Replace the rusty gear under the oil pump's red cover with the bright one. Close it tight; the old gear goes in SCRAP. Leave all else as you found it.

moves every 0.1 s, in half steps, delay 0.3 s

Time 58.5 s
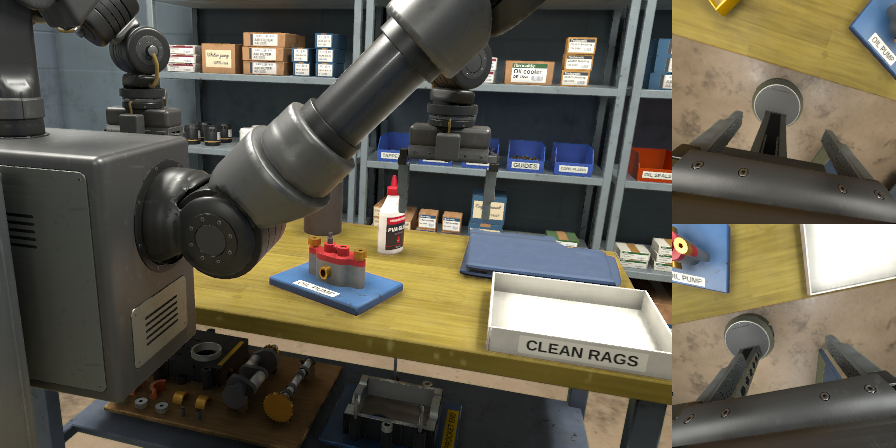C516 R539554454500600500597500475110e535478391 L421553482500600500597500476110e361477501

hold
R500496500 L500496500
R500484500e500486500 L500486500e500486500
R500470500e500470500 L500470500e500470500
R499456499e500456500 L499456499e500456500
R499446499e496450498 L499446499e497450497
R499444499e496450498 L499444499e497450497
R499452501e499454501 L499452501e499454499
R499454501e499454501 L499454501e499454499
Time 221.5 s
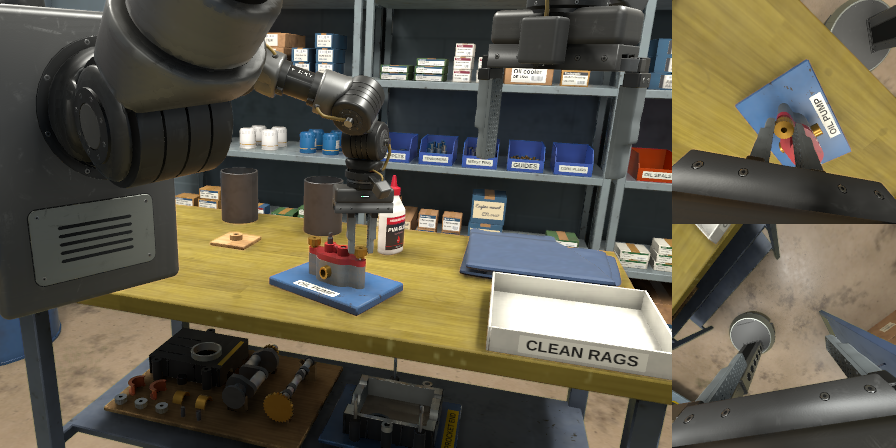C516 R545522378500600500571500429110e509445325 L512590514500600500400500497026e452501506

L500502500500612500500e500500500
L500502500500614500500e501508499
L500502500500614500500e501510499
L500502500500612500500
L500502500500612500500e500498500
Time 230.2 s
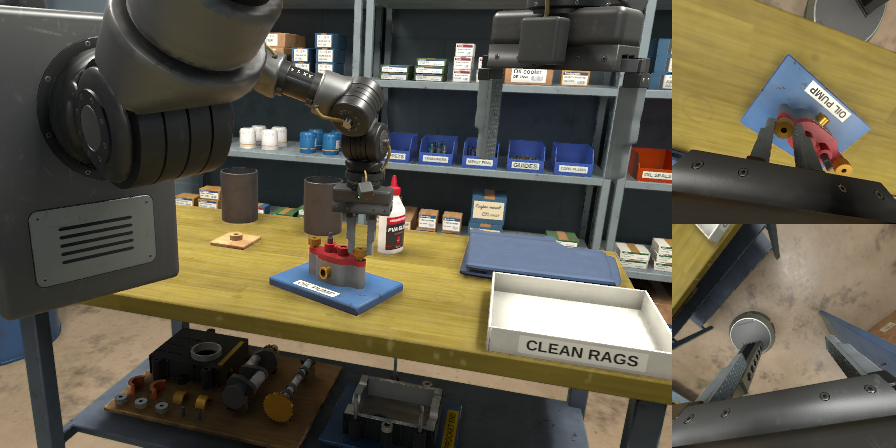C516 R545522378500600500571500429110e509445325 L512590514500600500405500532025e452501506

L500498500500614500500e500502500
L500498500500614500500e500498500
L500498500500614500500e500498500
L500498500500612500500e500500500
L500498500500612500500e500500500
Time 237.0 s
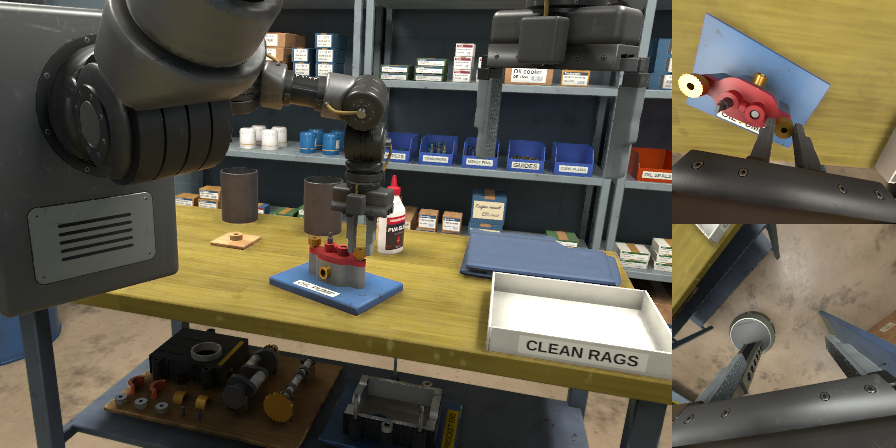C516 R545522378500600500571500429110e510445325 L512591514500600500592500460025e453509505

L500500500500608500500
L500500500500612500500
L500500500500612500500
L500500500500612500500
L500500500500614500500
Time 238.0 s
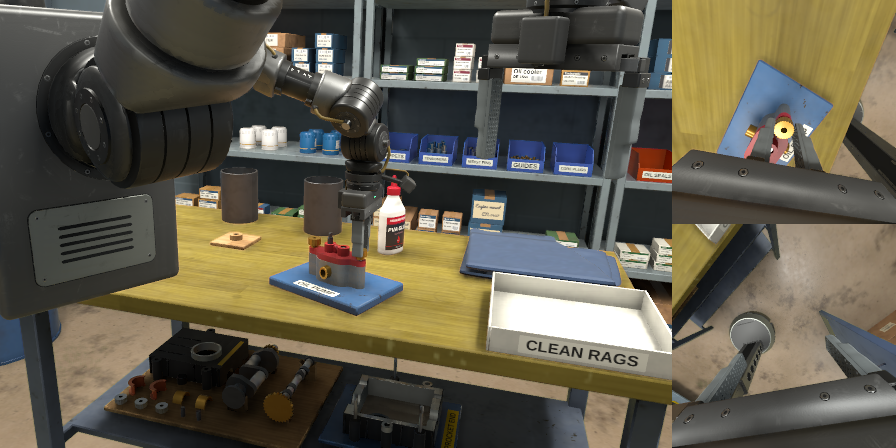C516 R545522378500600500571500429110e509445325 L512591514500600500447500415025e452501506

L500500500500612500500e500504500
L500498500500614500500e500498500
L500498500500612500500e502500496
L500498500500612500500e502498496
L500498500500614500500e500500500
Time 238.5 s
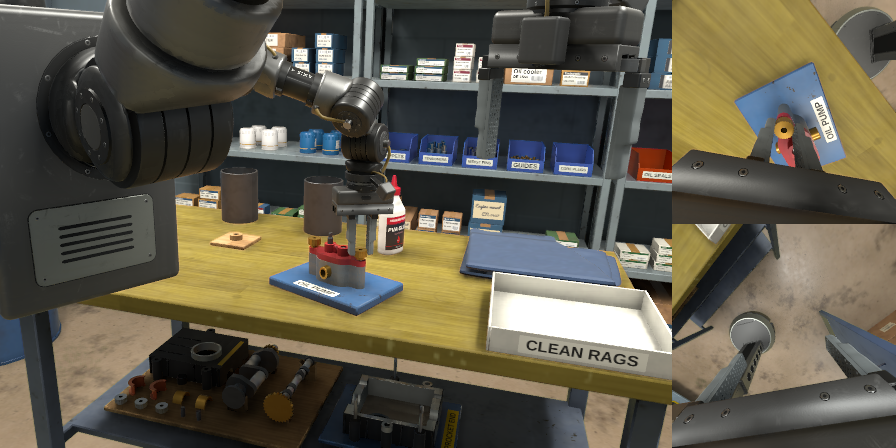C516 R545522378500600500571500429110e509445325 L512591514500600500401500487025e452501506

L500498500500614500500e501504499
L500498500500612500500
L500498500500612500500e502500496
L500498500500612500500e500502500
L500498500500612500500e500502500
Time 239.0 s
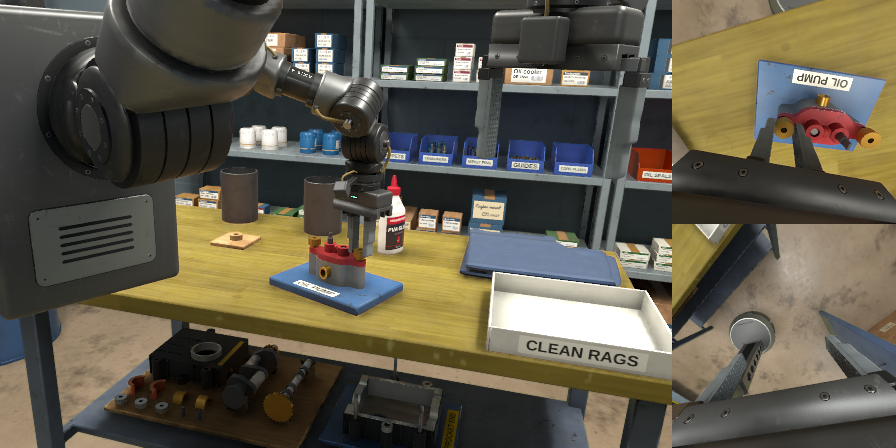C516 R545522378500600500571500429110e509445325 L512591514500600500434500575025e452501506

L500498500500612500500e502498496
L500498500500614500500e500498500
L500498500500614500500e500500500
L500498500500614500500e500498500
L500498500500612500500e500498500
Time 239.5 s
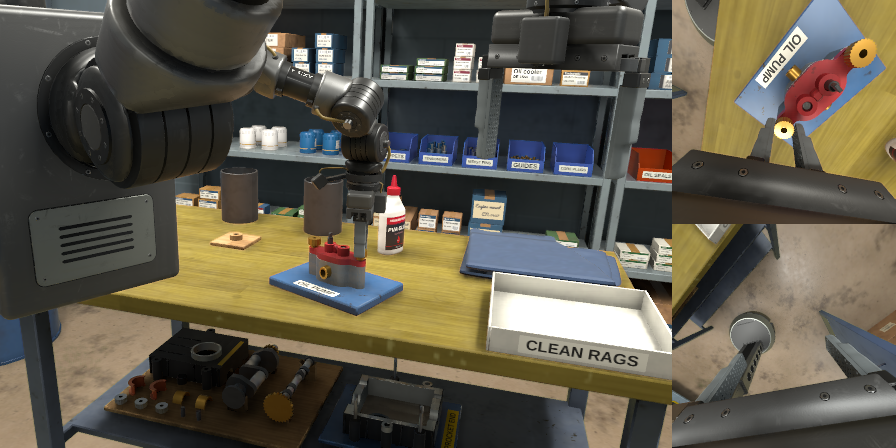C516 R545522378500600500571500429110e509445325 L512591514500600500534500594025e452501506

L500498500500612500500
L500498500500614500500
L500498500500614500500
L500498500500604500500
L500498500500592500500
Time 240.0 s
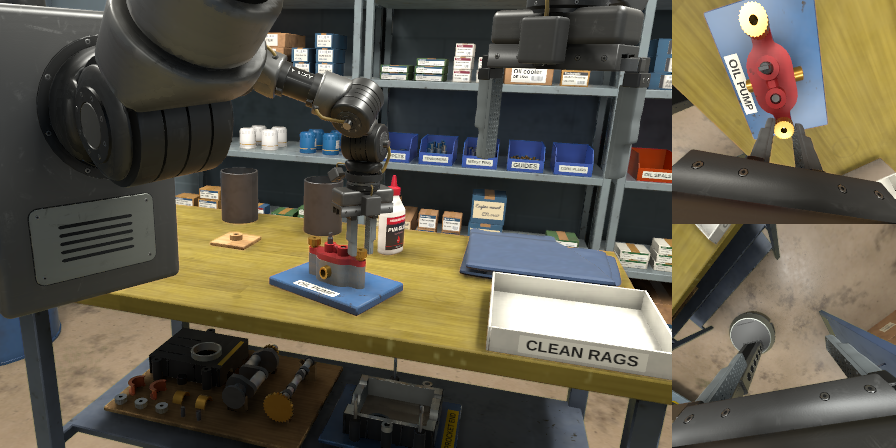C516 R545522378500600500571500429110e509445325 L512591514500600500594500533025e452500506

L500498500500564500500
L500498500500530500500
L500498500500508500500
hold
hold
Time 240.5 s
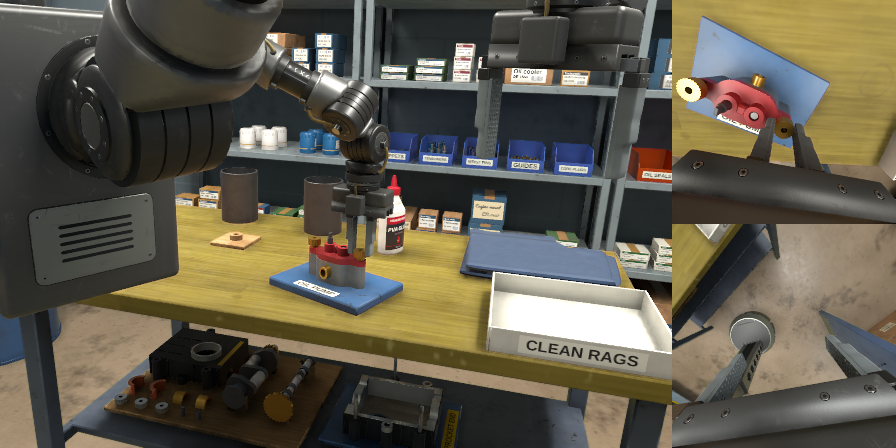C516 R545522378500600500571500429110e509445325 L512591514500600500587500450025e452494504

hold
L500498500500500500510
L500498500500500500505
hold
hold
hold
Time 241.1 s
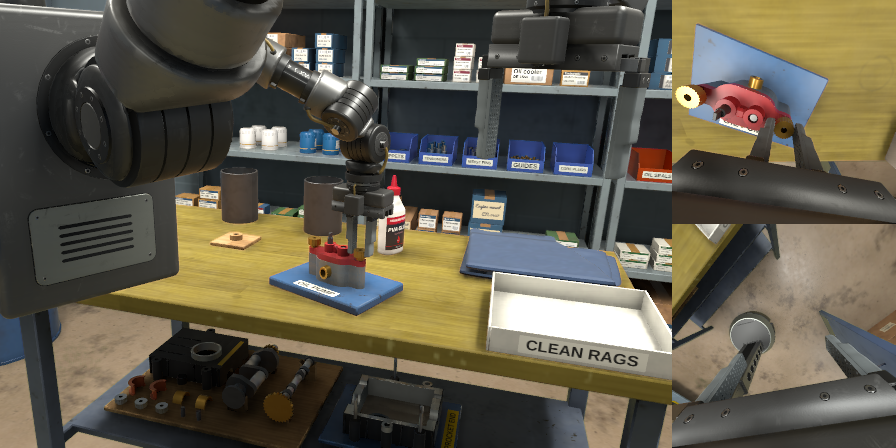C516 R545522378500600500571500429110e509445325 L512591514500600500586500449033e452494504

hold
L500498500500498500500
L500492500500484500500
L500486500500462500500
L500488500500426500500
L499492501500396500500
L499498501500378500500
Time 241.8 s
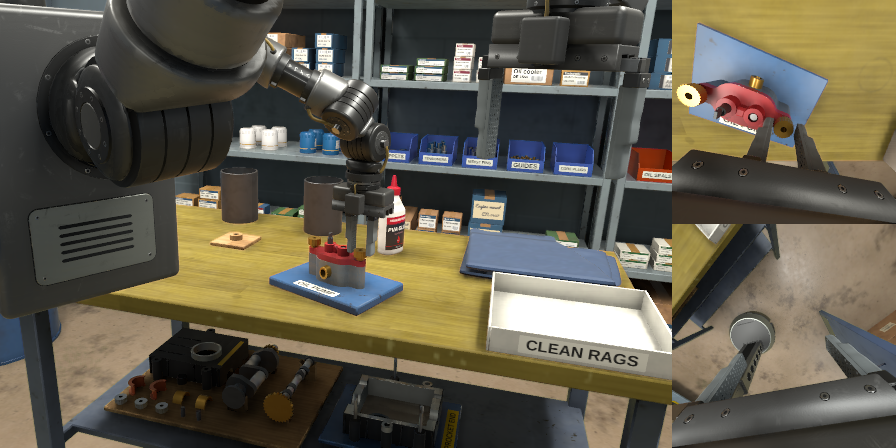C516 R545522378500600500571500429110e509445325 L512590514500600500590500456030e452494504

L499500501500374500500
L500500500500374500500
L500500500500376500500
L499500499500376500500
L499500499500374500500
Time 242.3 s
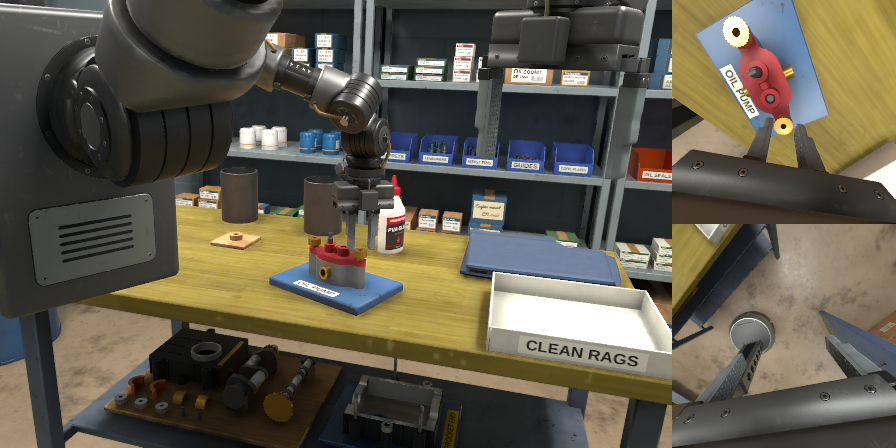C516 R545522378500600500571500429110e509445325 L512588514500600500589500546030e452500506

L499500501500374500500e502516496
L499500501501376501500e503500494
L500500500501376501500
L499498499500376500500e499498499
L499500499500376500500e499494501
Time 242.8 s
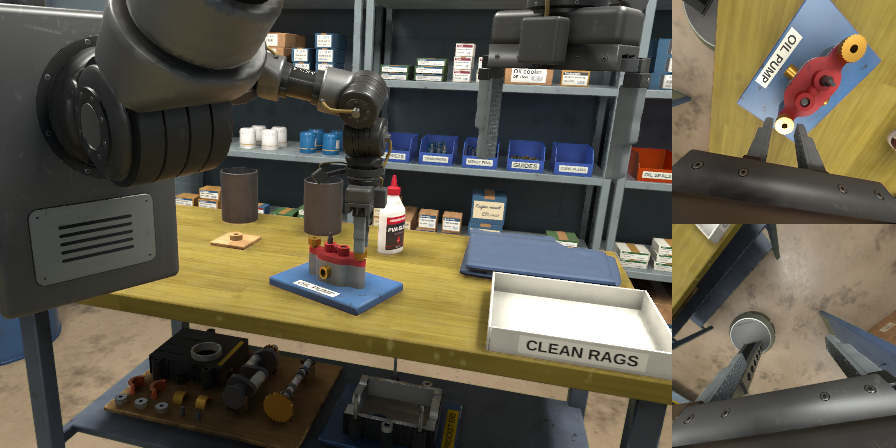C516 R545522378500600500571500429110e509445325 L512588514500600500501500600030e452504506

L499498501500376500500
L500498500500376500500e501502501
L500502500500374500500e500500500
L500500500500374500500e499498499
L500500500500374500500e499496501
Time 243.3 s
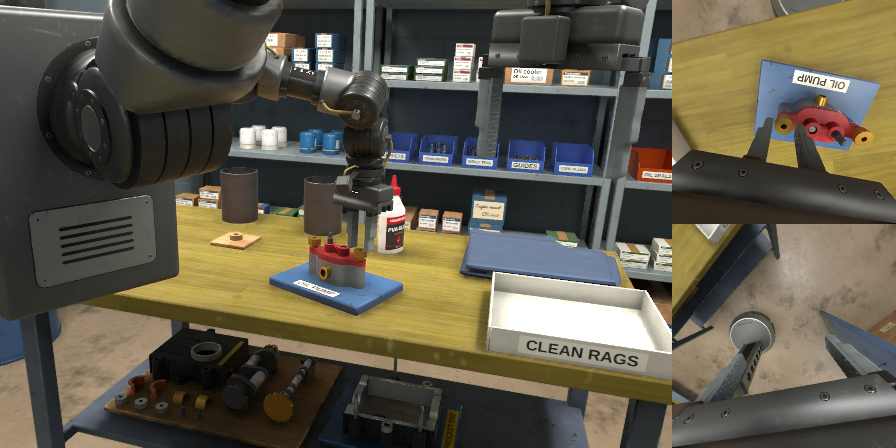C516 R545522378500600500571500429110e509445325 L512588514500600500418500557030e453504506

L499500501500374500500e499500501
L499500501500374500500e499500501
L499500499500374500500e499498501
L499500499500374500500e499498501
L500498500500376500500e500500500
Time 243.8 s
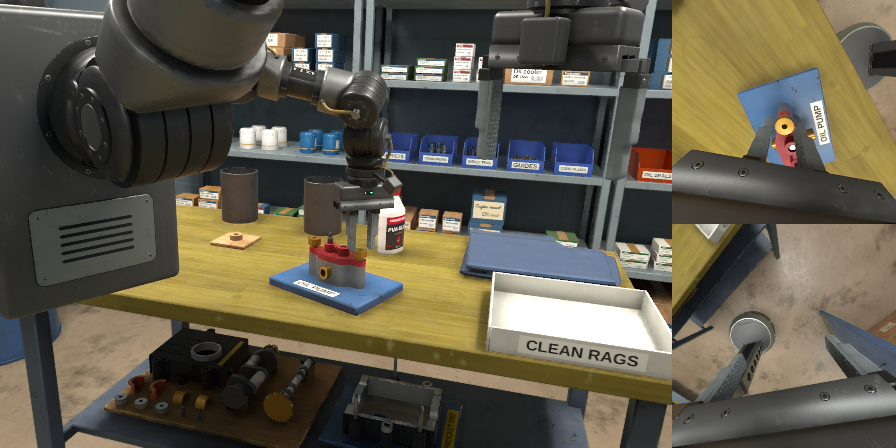C516 R545522378500600500571500429110e509445325 L512588514500600500417500445030e452504506

L500498500500376500500e501506499
L499500501500376500500e500504500
L500502500500374500500e500500503
L499502501500374500500
L500504500500380500500
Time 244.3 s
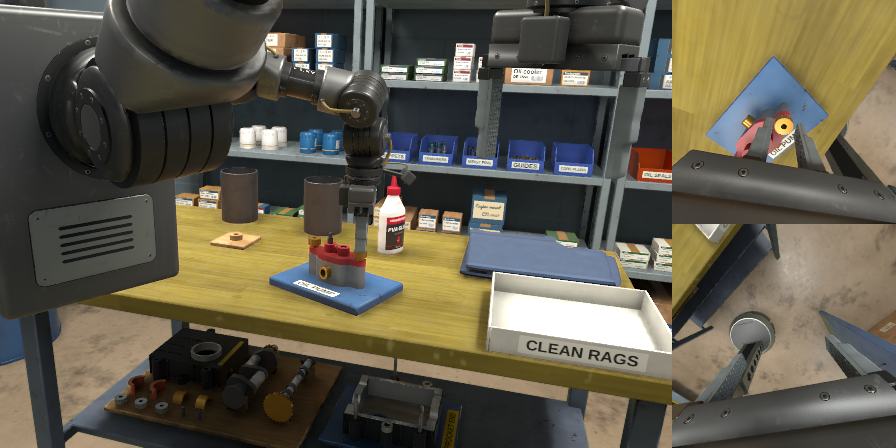C516 R545522378500600500571500429110e509445325 L512588514500600500499500400030e452504506

L500510500500406500500
L500516500500438500500
L499512499500470500500
L499506499
hold
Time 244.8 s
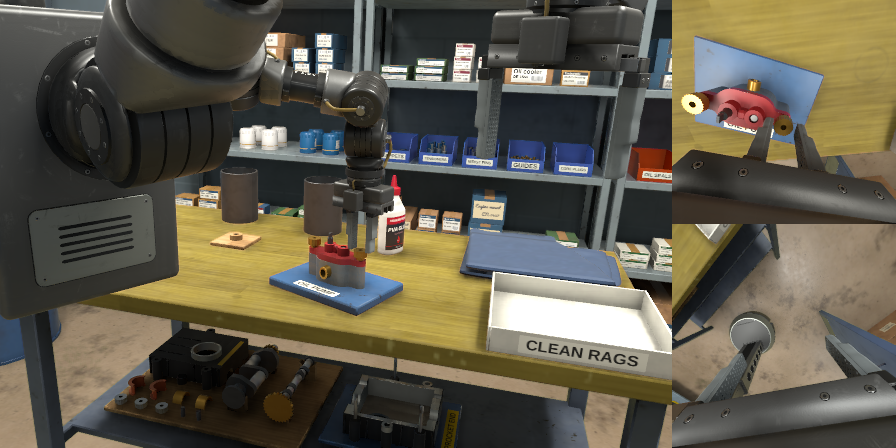C516 R545522378500600500571500429110e509445325 L512590514500600500587500451030e453509506

hold
hold
L500500500500500500470
hold
hold
hold
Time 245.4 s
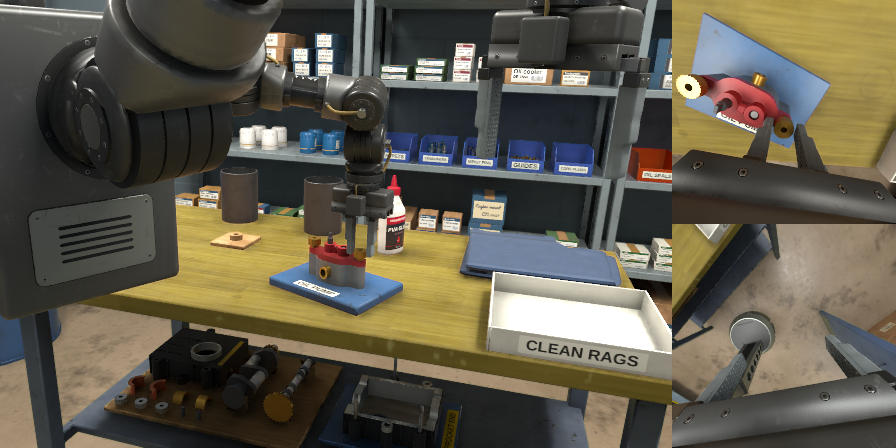C516 R545522378500600500571500429110e509445325 L512591514500600500591500459030e453510506

hold
hold
L500498500499516499500
L500498500499544499500
L500498500499572499500e497480503
Re500498500 L500498500499596499500
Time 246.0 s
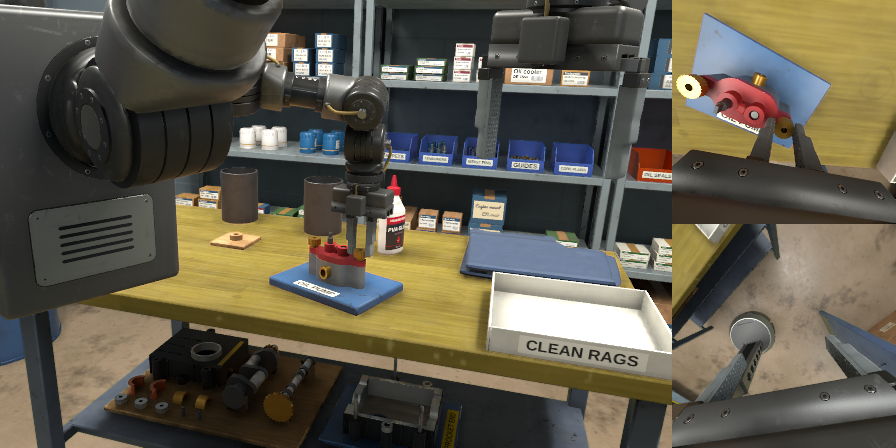C516 R545522378500600500571500429110e509445325 L512591514500600500591500458025e453510506

L500498500500608500500e497476503
L500498500500612500500
L500498500500612500500
L500498500500612500500
L500498500500612500500
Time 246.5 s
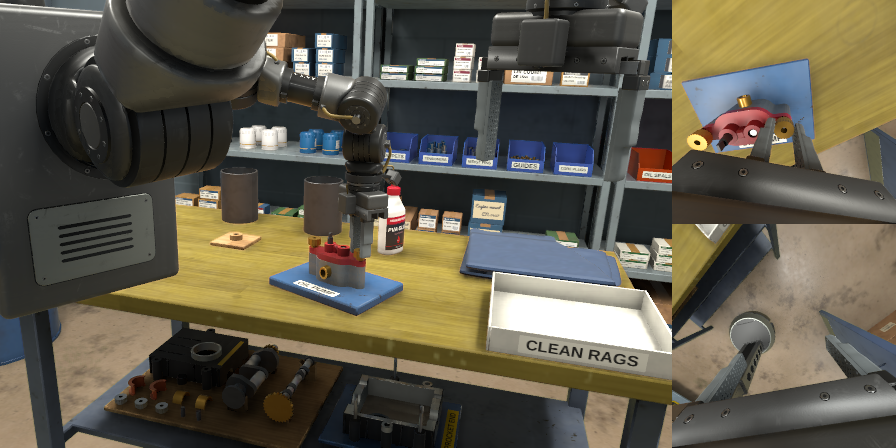C516 R545522378500600500571500429110e510445325 L512591514500600500539500408025e453506506

L500498500500612500500e499486499
L500498500500612500500e500496497
L500498500500612500500e500500500
L500498500500612500500e501504499
L500498500499614501500
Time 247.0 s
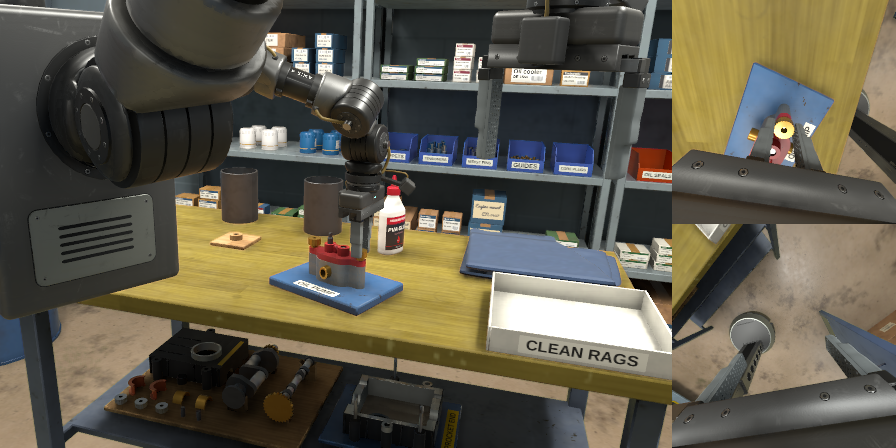C516 R545522378500600500571500429110e509445325 L512591514500600500446500416025e452501506

L500498500499614501500e503500494
L500498500500614500500e500500500
L500498500500612500500e500502500
L500498500500612500500e502502496
L500498500500612500500e502500496
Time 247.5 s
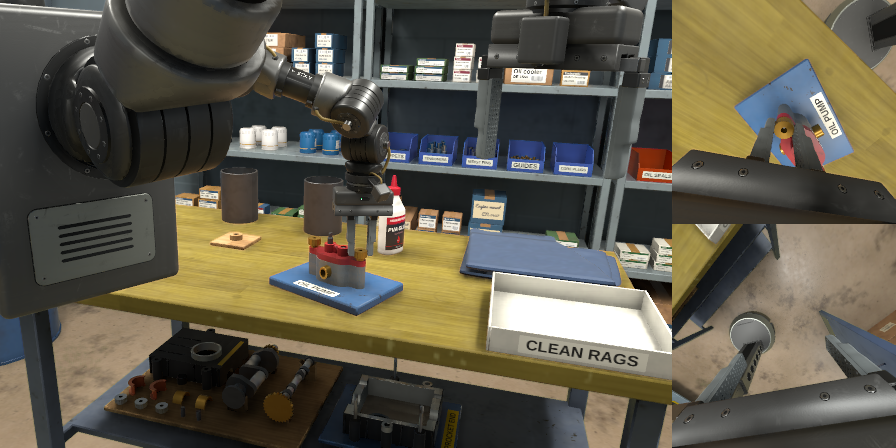C516 R545522378500600500571500429110e509445325 L512591514500600500400500499025e452501506

L500498500500614500500e502500496
L500498500500612500500e500500500
L499498499500614500500e500500500
L499498499500616500500
L499498499500620500500e500498500
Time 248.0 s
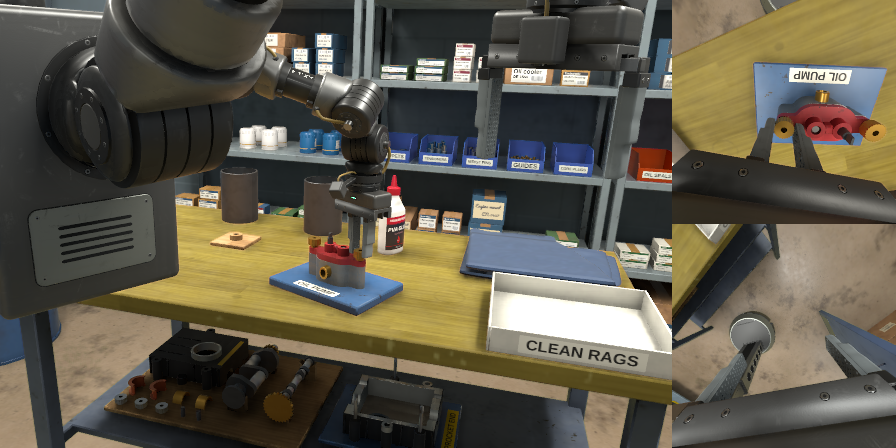C516 R545522378500600500571500429110e509445325 L512591514500600500442500582026e452501506

L497498500500618500500e500504500
L500498500500616500500e500502500
L500498500500616500500e499494501
L500498500500618500500e499494501
L499498501500616500500e500502500
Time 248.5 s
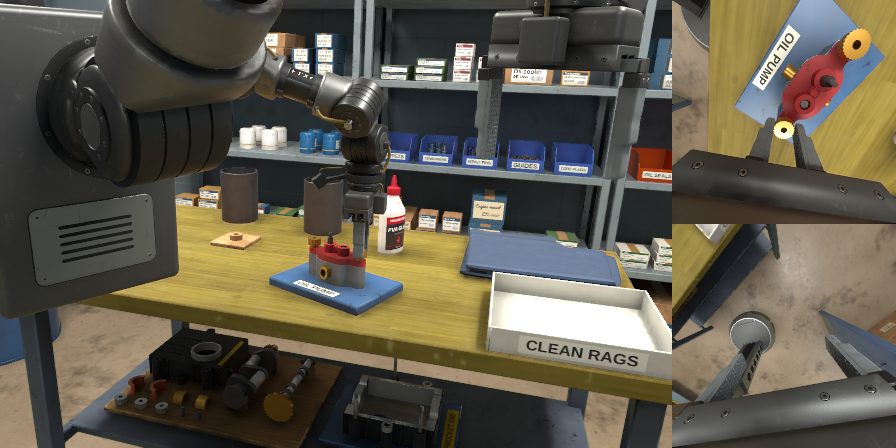C516 R545522378500600500571500429110e509445325 L512591514500600500544500590027e452502506

L499498501500618500500
L499500501500616500500
L500500503500618500500
L500500500500610500500
L500500500500594500500
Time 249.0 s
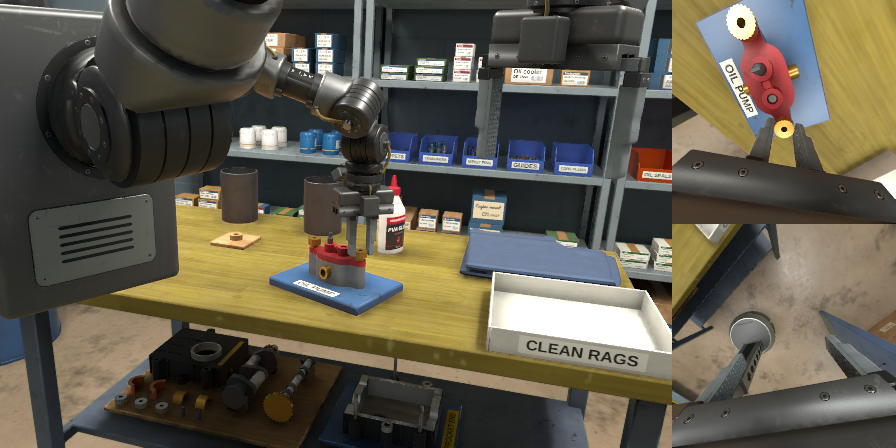C516 R545522378500600500571500429110e509445325 L512591514500600500597500524027e452501506

L500500500500566500500
L500498500500536500500
hold
hold
hold
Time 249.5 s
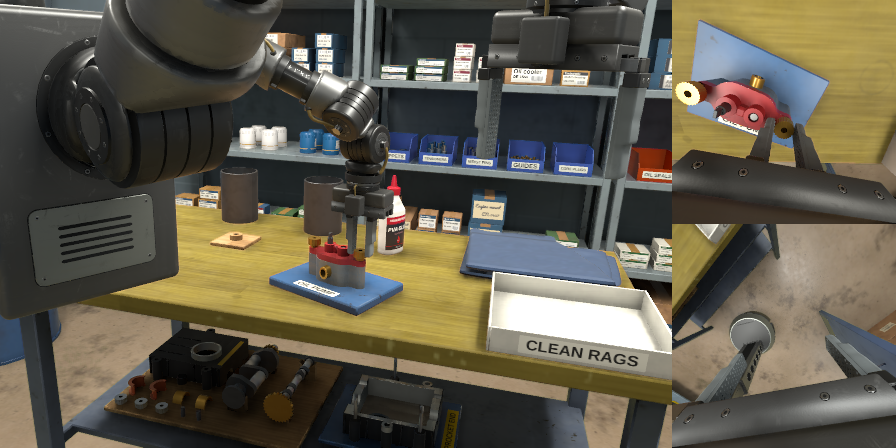C516 R545522378500600500571500429110e509445325 L512591514500600500587500450026e452495504

L500498500500500500510
L500498500500500500505
hold
hold
hold
hold
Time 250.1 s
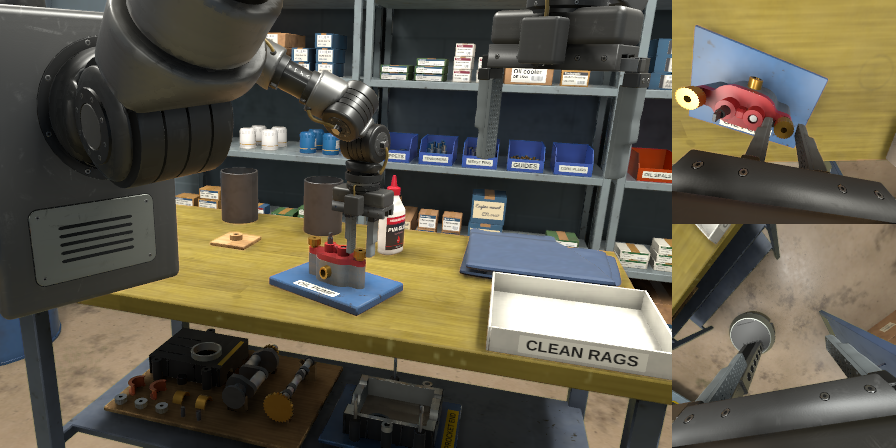C516 R545522378500600500571500429110e509445325 L512591514500600500586500448035e452495504

L500500500500498500500
L500492500500480500500
L500482500500466500500
L499470501500472500500
L499462501500492500500
L499466501500518500500
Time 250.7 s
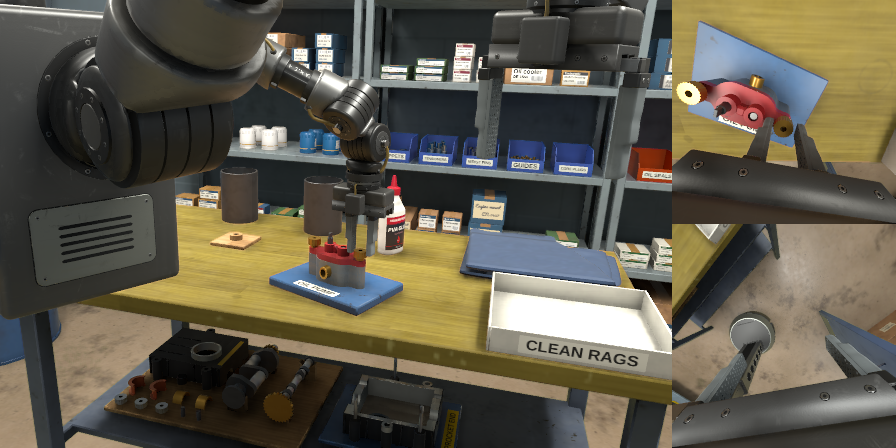C516 R545522378500600500571500429110e509445325 L512589514500600500591500459030e452494504

L499476499500534500500
L499488499500528500500
hold
hold
hold
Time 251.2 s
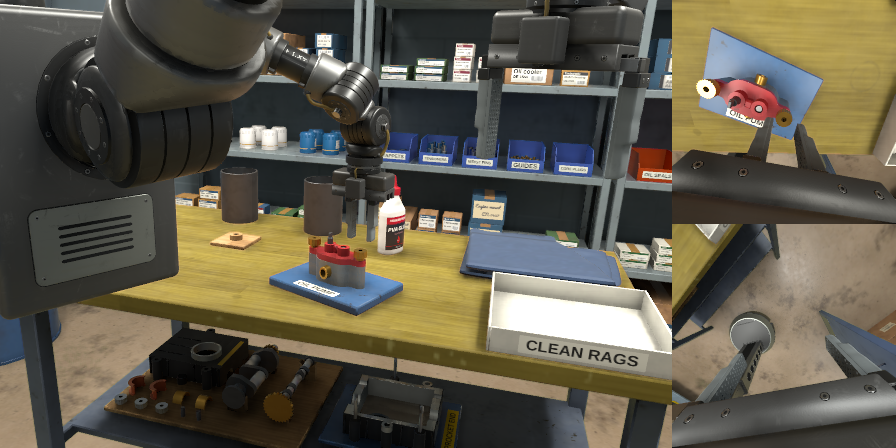C516 R545522378500600500571500429110e509445325 L512583514500600500587500450030e451489504

L490494498500488500540
L478488493500480500540
L457478485500488500540
L440472479500504500540
L426464475500510500534
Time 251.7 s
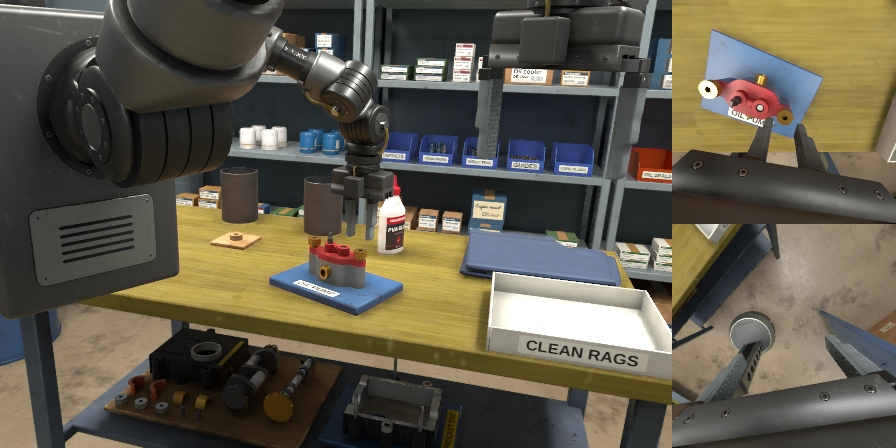C516 R545522378500600500571500429110e509445325 L511582513500600500588500452030e450488504

L421462472499510501500
L425464474499504501500
L436470477
L455480484500498500500
L469488490
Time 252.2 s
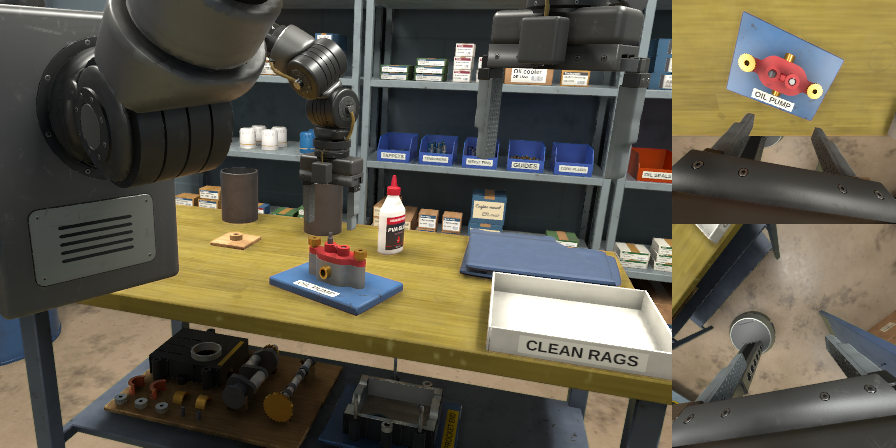C516 R545522378500600500571500429110e509445325 L493573507500600500587500450080e437472515

L486494497
hold
hold
hold
hold
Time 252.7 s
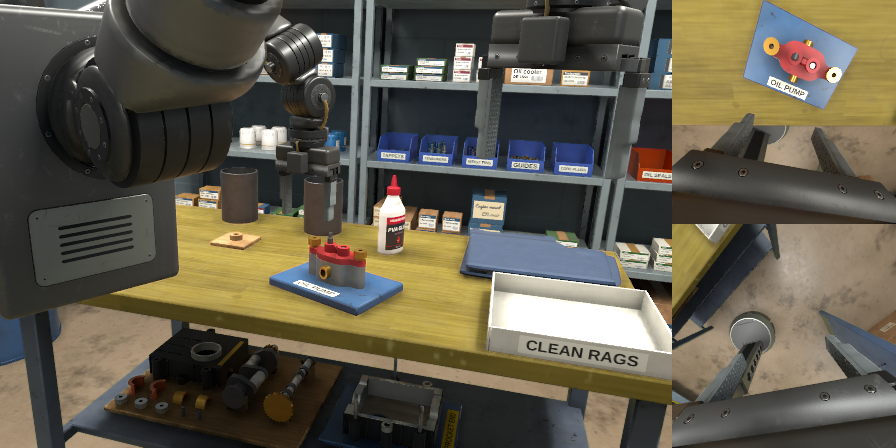C516 R545522378500600500571500429110e509445325 L486570505501600500587500451080e432468517

hold
hold
hold
hold
hold
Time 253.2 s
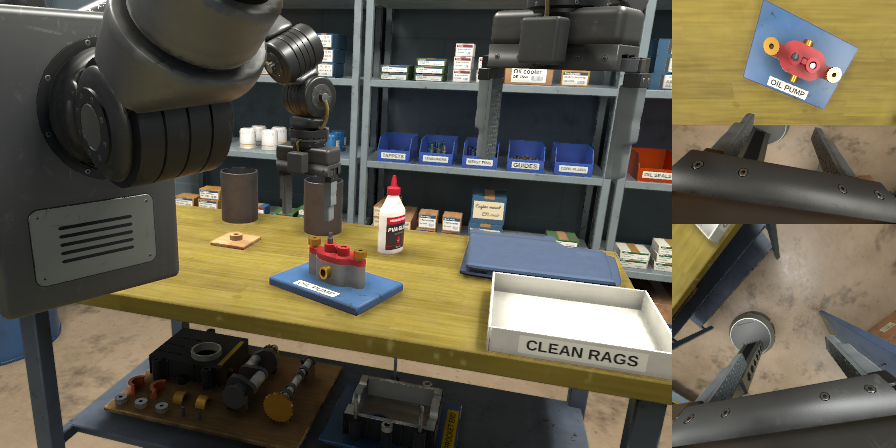C516 R545522378500600500571500429110e509445325 L486570505500600500587500451080e432468517

hold
hold
hold
hold
hold
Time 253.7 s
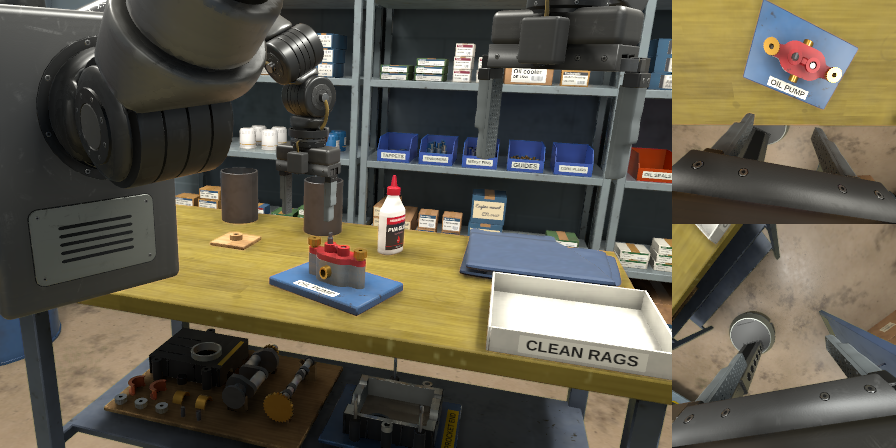C516 R545522378500600500571500429110e509445325 L486570505500600500587500451080e432468517

done
